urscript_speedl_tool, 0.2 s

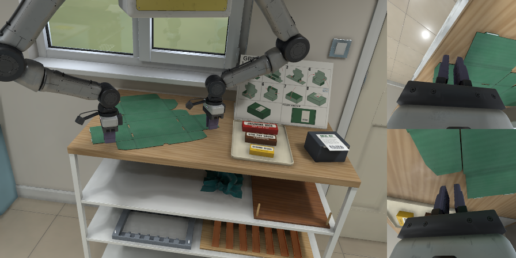R 114 620 1176, 1 100 1, -36 0 93, 14. L -276 620 1028, -2 100 -1, -35 0 94, 14. Base. Camera 659, 3 48 88, 100 -6 0

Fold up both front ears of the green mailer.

speedl(in_tool([0.000, 0.001, 0.031, 0.00, 0.00, 0.00]), a=5) # right
rq_move(255) # right
speedl(in_tool([-0.001, 0.001, 0.032, 0.00, 0.00, 0.00]), a=5) # left
rq_move(255) # left
set_base([0.000, 0.000, 0.00])
